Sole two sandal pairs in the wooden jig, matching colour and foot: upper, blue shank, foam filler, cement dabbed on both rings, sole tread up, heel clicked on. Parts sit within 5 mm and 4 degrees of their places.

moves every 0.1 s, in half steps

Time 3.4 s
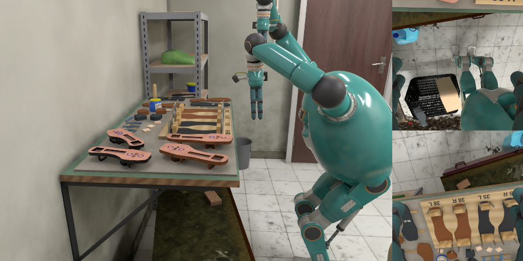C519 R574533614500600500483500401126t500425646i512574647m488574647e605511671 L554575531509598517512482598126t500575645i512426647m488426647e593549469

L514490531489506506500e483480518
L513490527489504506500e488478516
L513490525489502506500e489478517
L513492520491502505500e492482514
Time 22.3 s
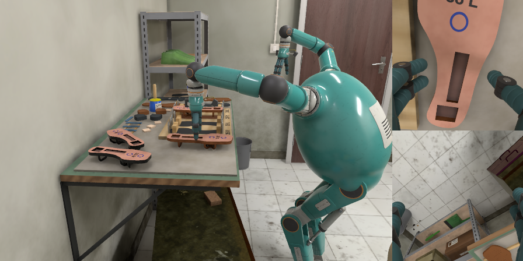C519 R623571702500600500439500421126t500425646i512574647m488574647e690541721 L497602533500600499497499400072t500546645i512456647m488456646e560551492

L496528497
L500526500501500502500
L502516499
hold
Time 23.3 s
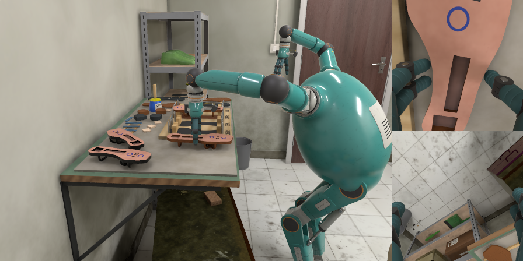C519 R623571702500600500439500421126t500425646i512574647m488574647e690541721 L497607533499600500497500400064t500541645i512460647m488460646e560551491

Lt500495500i500505500m500505500
Lt500495500i500505500m500505500
Lt500499500i500501500m500500501
Lt500487498i500509499m500509499
Lt500475494i500519496m500519496
L500498500t500467489i500527493m500526493
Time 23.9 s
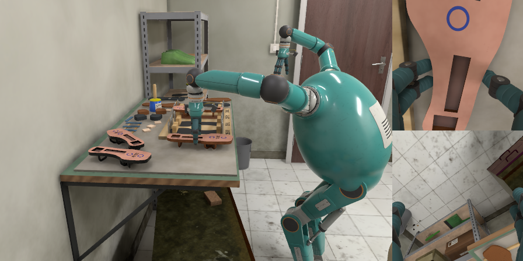C519 R623571702500600500439500421126t500425646i512574647m488574647e690541721 L497607533499600500497500400056t500537645i512463647m488464646e560551491

L500484500
L500468504500504500500t500467489i500527493m500526494
L503452521500516500500
L503444539499530498500
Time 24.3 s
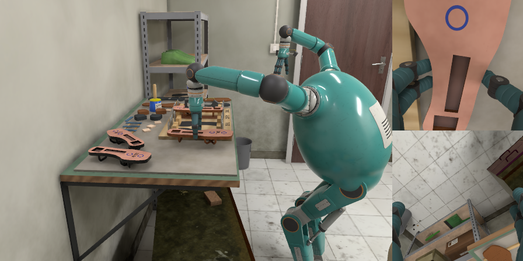C519 R623571702500600500439500421126t500425646i512574647m488574647e690541721 L497601535499600500492500400054t500536645i512464646m488464646e559551492

L503450555499540498500
L502462567500546500500
L503466569500550500500
L503468569500550500500
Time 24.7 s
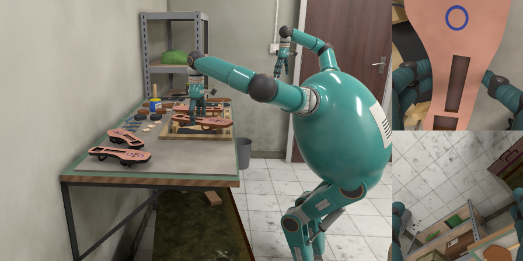C519 R623571702500600500439500421126t500425646i512574647m488574647e690541721 L498591548499600500459499409054t500536645i512464646m488464646e551551498

L503468569500550500500
L504468571500550500500
L504474571500552500500
L504482571500552500500
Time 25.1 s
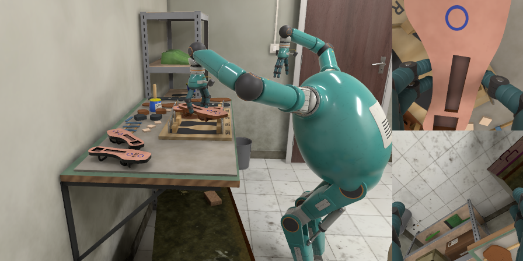C519 R623571702500600500439500421126t500425646i512574647m488574647e690541721 L499585564499600500428499431054t500536645i512464646m488464646e541552507

L505490572500552500500
L503496573501552502500e467496548
L503502573500552500500e471494548
L505502572500552500500
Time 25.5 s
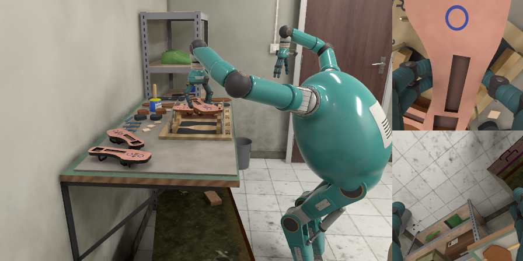C519 R623571702500600500439500421126t500425646i512574647m488574647e690541721 L500584580498600500407499464054t500536645i512464646m488464646e534552517

L505502572500552500500
L503500573500552500500
L503502573500552500500
L503502573500552500500
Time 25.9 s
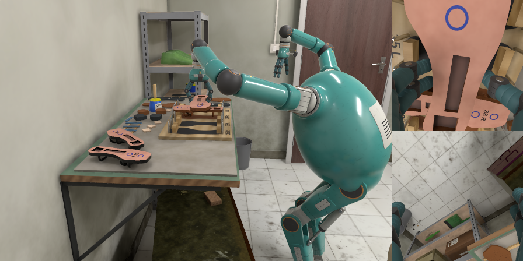C519 R623571702500600500439500421126t500425646i512574647m488574647e690541721 L501584596499600500400499504054t500536645i512464646m488464646e528552530

L505500572501552502500
L505500572501552502500
L505502572500552500500e489488563
L503502573500552500500e493484563
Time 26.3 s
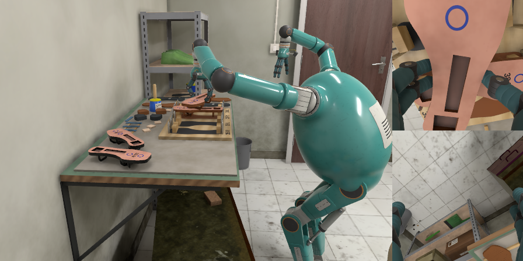C519 R623571702500600500439500421126t500425646i512574647m488574647e690541721 L502585612499600501409499542054t500536645i512464646m488464646e524552544

L503500573501554502500e496484564
L504502571498554501500e499488564
L505500572498552501500e502488570
L503500573500552500500
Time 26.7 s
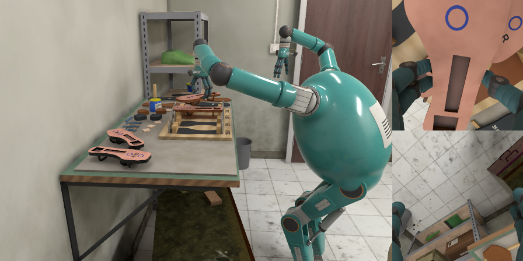C519 R623571702500600500439500421126t500425646i512574647m488574647e690541721 L503585628499600500433499574054t500536645i512464646m488464646e524549558

L503500573501552502500
L505500572501552502500
L505500572500552500500
L505504572498552501500
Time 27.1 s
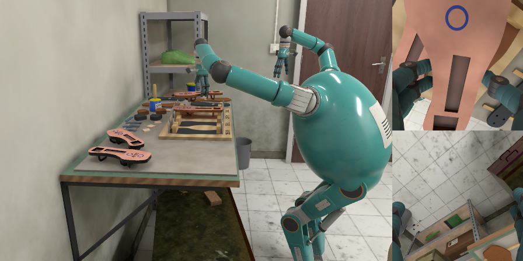C519 R623571702500600500439500421126t500425646i512574647m488574647e690541721 L504585644499600501467499594054t500536645i512464646m488464646e525549575

L504516566499548503500
L503530555501540502500
L501536531500524500500
L499532510
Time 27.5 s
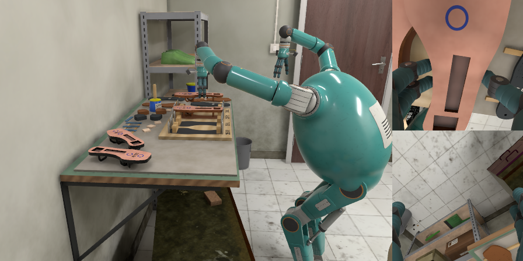C519 R623571702500600500439500421126t500425646i512574647m488574647e690541721 L505591655498600500495500600054t500536645i512464646m488464646e528552586

L498520501
hold
L502500499501500502500
hold
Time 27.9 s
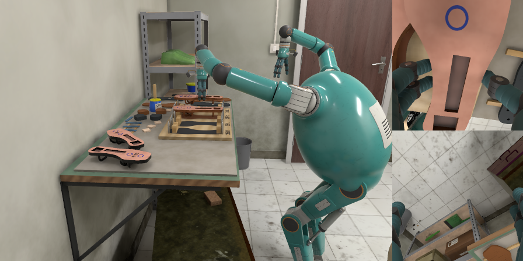C519 R623571702500600500439500421126t500425646i512574647m488574647e690541721 L505593655498600500496500600054t500536645i512464646m488464646e527553585

L500498500
L500500500
L503506501501502497500
L505512502503502496500
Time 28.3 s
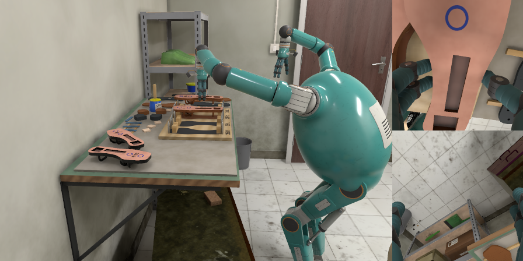C519 R623571702500600500439500421126t500425646i512574647m488574647e690541721 L505594655499600501496499600054t500536645i512464646m488464646e527554585

L505516502503502496500
L505518502
L503518501499500498500
L500518500
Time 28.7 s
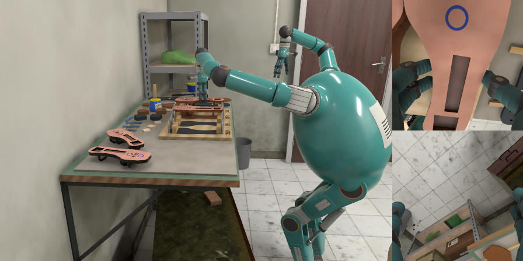C519 R623571702500600500439500421126t500425646i512574647m488574647e690541721 L506598656501600502497499600054t500536645i512464646m488464646e526556584

L500520500
L500518500
L500516500
L500512500
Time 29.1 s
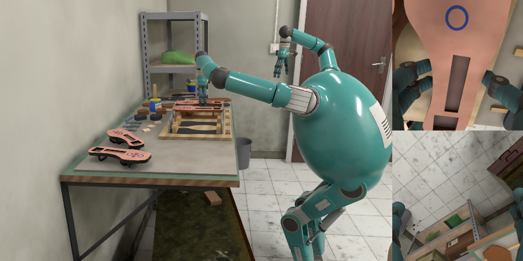C519 R623571702500600500439500421126t500425646i512574647m488574647e690541721 L506602656501600501497499600054t500536645i512464646m488464646e526558584

hold
L500502500
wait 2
Lt500483497i500514498m500514498
L500500500t500500501i500500501m500501500
Lt500501500i500499500m500499500
L500500500t500502500i500497500m500497500
L500490500t500503499i500497499m500496500
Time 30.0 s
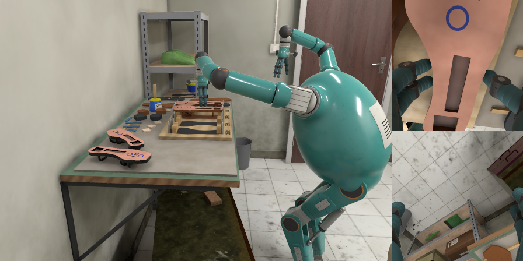C519 R623571702500600500439500421126t500425646i512574647m488574647e690541721 L506602656501600501497499600060t500539645i512461647m488462646e525558584

L498474496t500505500i500495500m500495500
L496456480500504500500
L490450457500506500500i500498500
L482464430500510500500
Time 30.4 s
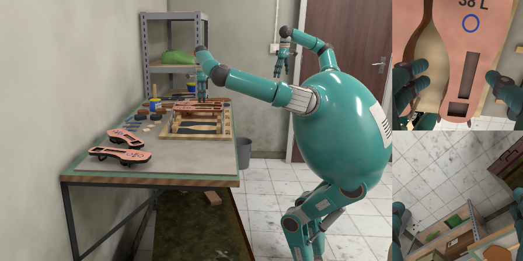C519 R623571702500600500439500421126t500425646i512574647m488574647e690541721 L505593649501600501500499600068t500543645i512457647m488458646e525554580

L476482410500514500500
L473494401500514500500
L473496401499514498500e491498409
L474494402499514498500e500492411
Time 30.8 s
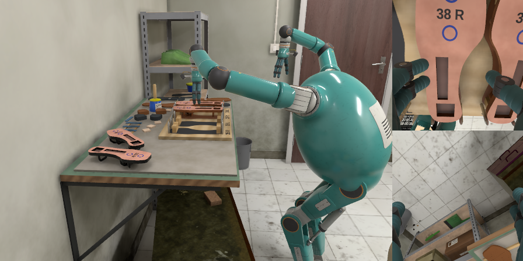C519 R623571702500600500439500421126t500425646i512574647m488574647e690541721 L499591628501600501511498599069t500543645i512457647m488458646e522554561

L475494404500514500500e502496417
L477496408500512500500
L480494417499510498500
L485496440499508498500
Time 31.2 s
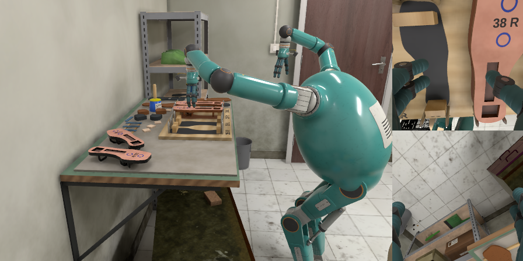C519 R623571701500600500439500421126t500425646i512574647m488574647e691541721 L494590609501600502520498598069t500543645i512457647m488458646e523553544

L490498465500506500500
L494498485
hold
L500500500
hold
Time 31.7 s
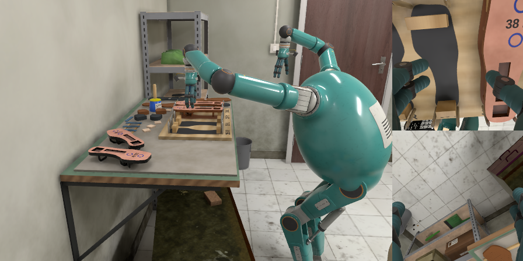C519 R623571702500600500439500421126t500425646i512574647m488574647e690541721 L493590606501600502522498598069t500543645i512457647m488458646e524554540

hold
B504504496
B510512489
B517520482
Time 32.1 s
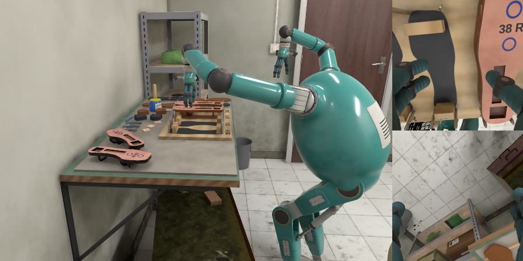C519 R622571702500600500437500422126t500425646i512574647m488574647e690541719 L490589609501600502524498597069t500543645i512457647m488458646e521554542

B523526477
B526529474
B526530473
B525528474
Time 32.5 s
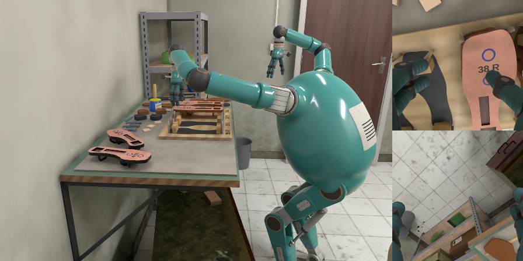C519 R614571701500600500431500427126t500425646i512574647m488574647e683541714 L474590619501600501531498595069t500543645i512457647m488458646e501554549

B521523478
B515516484
B507508492
hold
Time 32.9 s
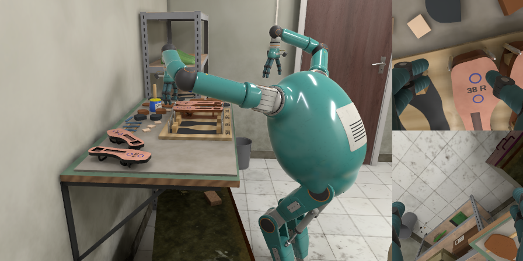C519 R610571701500600500428500430126t500425646i512574647m488574647e679541710 L467590625502600501535498594069t500543645i512457647m488458646e489554555

hold
hold
hold
hold
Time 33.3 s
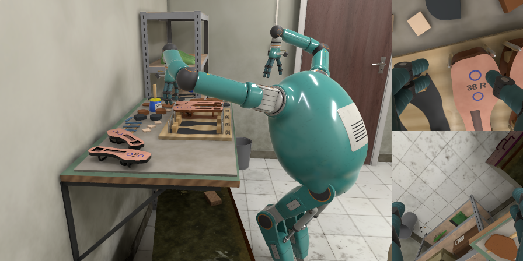C519 R611571701500600500428500430126t500425646i512574647m488574647e680541710 L468590624501600501535498594069t500543645i512457647m488458646e490554555

hold
hold
L495500487500502500500t500499500i500501500m500501500
L487500468500504500500
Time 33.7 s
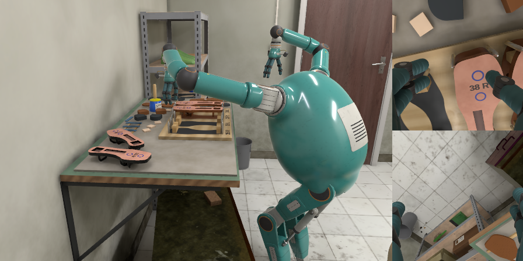C519 R611571701500600500428500430126t500425646i512574647m488574647e680541710 L467590622501600501536498593068t500543645i512458647m488458646e490554554

L477500444500508500500
L467502422500512500500
L463506411500514500500
L463508406500514500500
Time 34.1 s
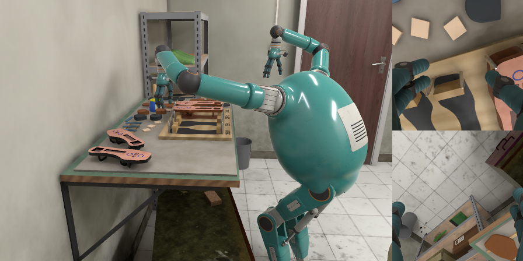C519 R611571701500600500428500430126t500425646i512574647m488574647e680541710 L460591605501600501544498590067t500543645i512458647m488458646e492554542

L460510406500514500500
L460510406500514500500
L460510406500514500500
L460510406499514503500
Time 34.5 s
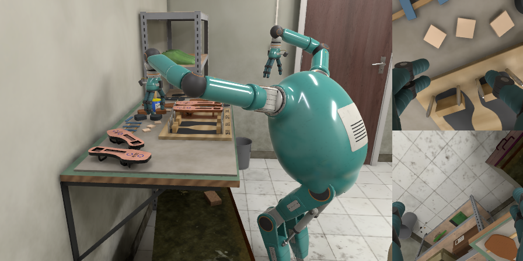C519 R611571701500600500428500430126t500425646i512574647m488574647e680541710 L451593585501600501553498585067t500543645i512458647m488458646e496555529

L461510407499514503500
L461510407500514500500
L460510406500514500500
L460510406498514501500
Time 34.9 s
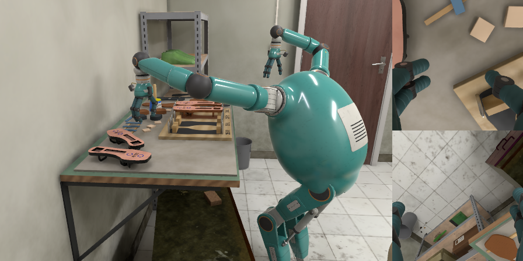C519 R611571701500600500428500430126t500425646i512574647m488574647e680541710 L442595564501600501562499579067t500543645i512458647m488458646e501554521

L460510406498514501500
L461510407501514502500
L462512409501514502500
L464514417498512501500
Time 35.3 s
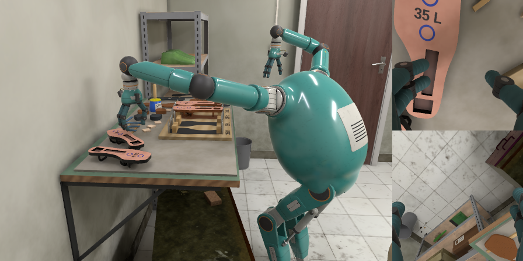C519 R611571701500600500428500430126t500425646i512574647m488574647e680541710 L434598544500600501570499572067t500543645i512458647m488458646e503554518

L474516439498508501500
L484516463498506501500
L493508483
L498502496
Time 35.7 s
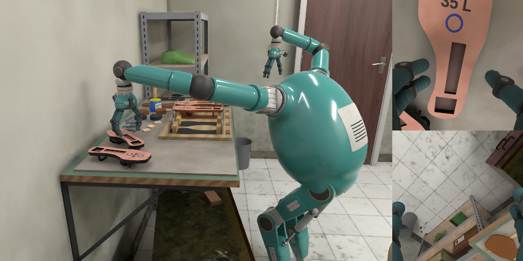C519 R611571701500600500428500430126t500425646i512574647m488574647e680541710 L431600536500600501572500569067t500543645i512458647m488458646e502555518

hold
hold
hold
L498512496
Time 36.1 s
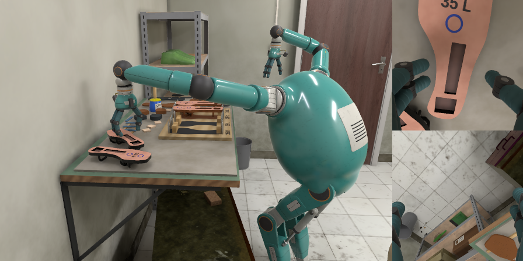C519 R611571701500600500428500430126t500425646i512574647m488574647e680541710 L430600537500600500572500569067t500543645i512458647m488458646e502555518

L497526495
L498532496499500503500
L499528498
L500516500500500500500
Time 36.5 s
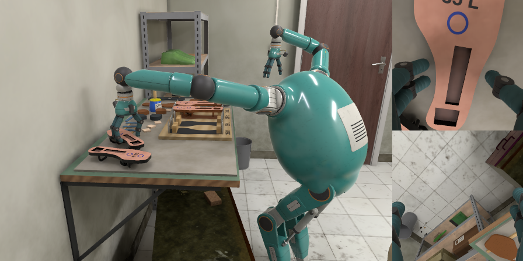C519 R611571701500600500428500430126t500425646i512574647m488574647e680541710 L430606536499600500572501569067t500543645i512458647m488458646e503555517

hold
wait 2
L500500500t500495500i500505500m500505500
L500502500
Lt500495500i500505500m500505500
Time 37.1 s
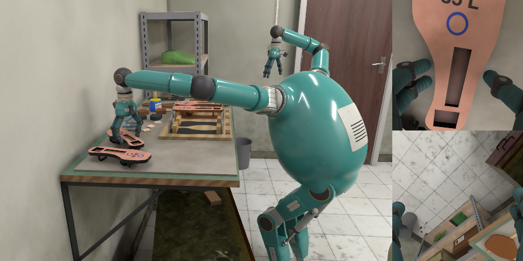C519 R611571701500600500428500430126t500425646i512574647m488574647e680541710 L430607536499600500572501569061t500539645i512461647m488461646e503555517

Lt500495500i500505500m500505500
Lt500495500i500505500m500505500
Lt500495500i500505500m500505500
Lt500499500i500501500m500501500
Lt500487497i500509498m500509498
Lt500475493i500519496m500518496
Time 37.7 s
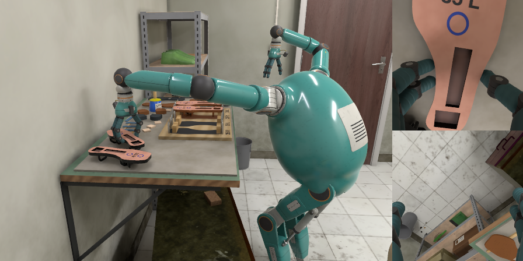C519 R611571701500600500428500430126t500425646i512574647m488574647e680541710 L430607536499600500572501569052t500535645i512465647m488466646e503555517

L500498500t500467488i500526493m500525493
L501484502
L506468506500498500500t500467488i500527493m500526493
L525454521500492500500t500468488
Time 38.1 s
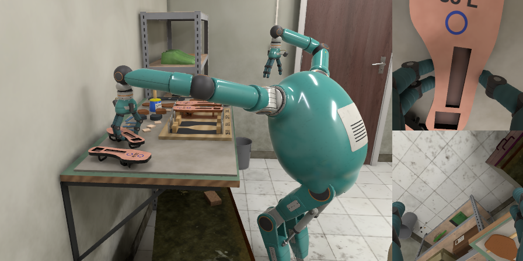C519 R611571701500600500428500430126t500425646i512574647m488574647e680541710 L430604536499600500572501570049t500533645i512466646m488467646e503555517

L545444537500484500500
L562446551500480500500
L570452558500478500500
L572456561500476500500
